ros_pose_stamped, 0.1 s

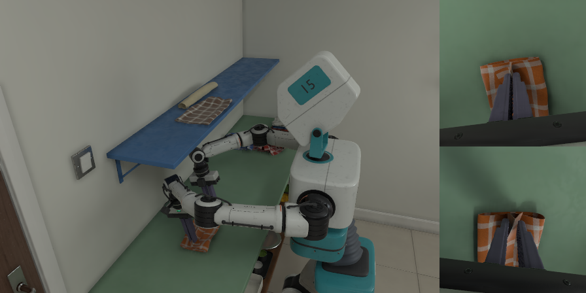R 526 -135 31, -26 0 -97, -97 1 26, 15. L 518 107 32, -25 0 -97, 97 -1 -25, 3. Base. Camera -14 1103 999, 33 -83 -44, -93 -35 -4
right_pose: {position: {x: 0.5261, y: -0.1349, z: 0.0311}, orientation: {x: 0.699, y: -0.703, z: -0.092, w: 0.090}}
right_gripper: {position: 0.0153}
left_pose: {position: {x: 0.5180, y: 0.1071, z: 0.0318}, orientation: {x: -0.704, y: -0.699, z: 0.089, w: 0.088}}
left_gripper: {position: 0.0028}
base: {forward: 0.0000, left: 0.0000, turn_left: 0.000}

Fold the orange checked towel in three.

right_pose: {position: {x: 0.5342, y: -0.1345, z: 0.0312}, orientation: {x: 0.699, y: -0.704, z: -0.092, w: 0.090}}
right_gripper: {position: 0.0444}
left_pose: {position: {x: 0.5258, y: 0.1074, z: 0.0318}, orientation: {x: -0.704, y: -0.699, z: 0.088, w: 0.092}}
left_gripper: {position: 0.0387}
